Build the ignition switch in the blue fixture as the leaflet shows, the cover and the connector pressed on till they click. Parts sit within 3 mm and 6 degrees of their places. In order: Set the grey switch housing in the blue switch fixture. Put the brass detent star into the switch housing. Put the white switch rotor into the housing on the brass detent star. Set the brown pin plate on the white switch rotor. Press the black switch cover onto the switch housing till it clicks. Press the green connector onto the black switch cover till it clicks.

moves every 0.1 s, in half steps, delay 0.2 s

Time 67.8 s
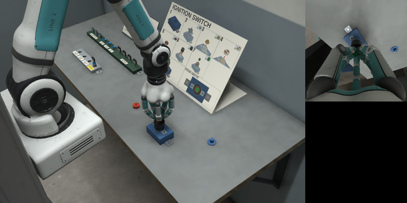C540 R493698462498600501559502419009t500487646i512497645m506511645r495510646l489497646e453546435

R499508497
R499510497
R499514497m480463459r519459454l546512446
R501518498
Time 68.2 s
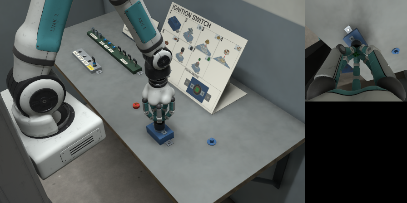C540 R493700462497600502560503420009t500487646i512497645m506511645r494510646l489497646e455547436

R501520498
R499526497t500537467i456513450m475463452r526462448l545514448
R499528497
R499532497
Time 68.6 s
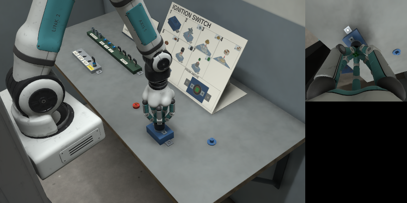C540 R493702462498600502560503420009t500487646i512497645m506511644r494510645l488497646e457548437

hold
R499530497
R499516497t500536468i456513451r525461449l545511449
R499502497
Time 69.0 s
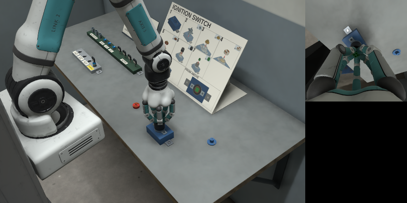C540 R493702462498600502559503420009t500487645i512497645m506511644r496511645l488498645e457548437

R499494497
R499488497
R499488497
hold
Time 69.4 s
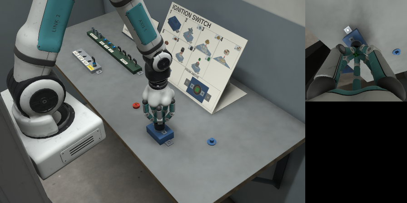C540 R493701462497600502559503420009t500487645i512497645m506511645r496511645l489498645e456547436

hold
hold
R501502498t500521486i473508479m484477479r515476478l528508478
R501506498t500499500i499500500m500499500r500499500l501500500
Ri500501500m500501500r500501500l499500500
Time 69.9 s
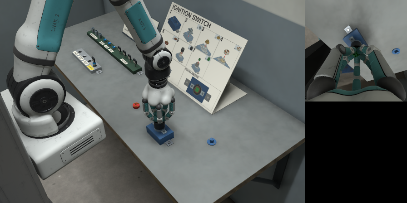C540 R493700462497600502560503420009t500487645i512497645m506511645r496511645l489498645e455547436

R499500497i500500499
R499500497t500500499i500501499m500500499r501500499
Ri500500499r500499499l500500499
Rt500496499i503499499m502502499r498502499l496498499
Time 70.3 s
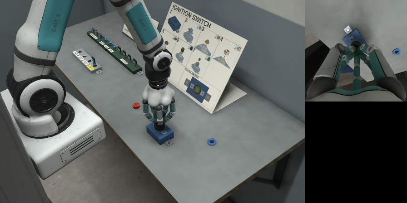C540 R493701462497600502560503420015t500485646i515497646m508514646r494514647l486497646e456547436

R499498497t500490500i509496500m505506501r493506500l490495500
R499484497t500487500i513495500m508509501r491509500l486494500
R498466499t500487501i513495501m509511501r490511501l487495501
R498436499t500489501i512495501m509511501r491511501l488496501
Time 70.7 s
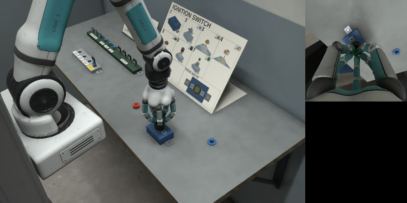C540 R493700462497600502560503420029t500475646i522494645m512518646r489518646l478494646e455547436

R498416499499500497500t500490501i510496501m508510501r492509501l490496501
R498410499497500497500t500494500m505506500
R497420501497500497500t500497500
R500442500m501501500
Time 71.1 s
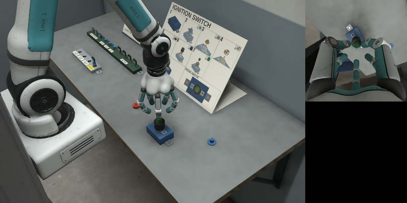C540 R493684462499600501560501420057t500463647i535489646m521530647r479529647l466489647e442540428

R501464498
R501484498
hold
hold
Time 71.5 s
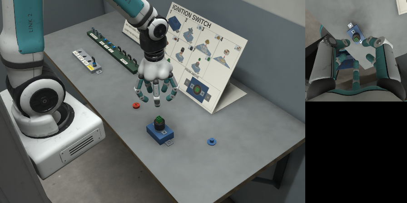C540 R493675462500600500560500420060t500462647i536488646m522531647r478530647l464488647e435538423

hold
hold
hold
hold
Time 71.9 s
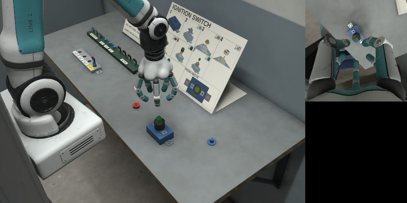C540 R493675463500600500560500420060t500462647i536488646m522531647r478530647l464488647e435538423

hold
hold
hold
hold
